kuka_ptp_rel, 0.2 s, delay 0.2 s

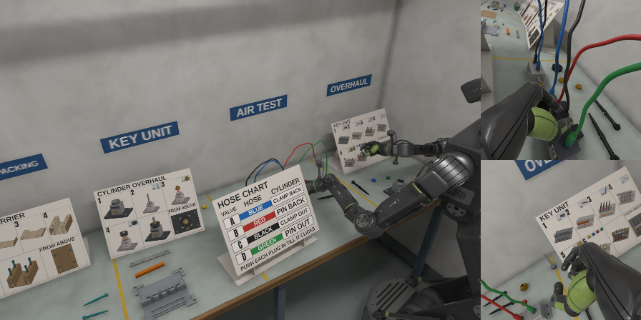R joints 42 27 -67 121 -12 -87 142, 516 -37 205, 65 57 -50, 65 -76 -2, 12, tips 17 28 107, 17 66 108, 6 44 74, -10 40 66, -21 39 60. L joints 28 31 -34 83 -14 -59 132, 644 315 80, 76 -22 -61, -28 -96 0, 0, tips 23 -37 124, 16 -57 126, 7 -45 63, -10 -43 56, -22 -42 50. Torso joints 472. Base. Camera -249 1278 1055, 69 -50 -52, -61 -79 -5

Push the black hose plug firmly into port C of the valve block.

R: GRIP(11.9)
L: PTP_REL {A1 -0.18, A2 -0.40, A3 -0.03, A4 -1.04, A5 -0.66, A6 0.86, A7 0.50}
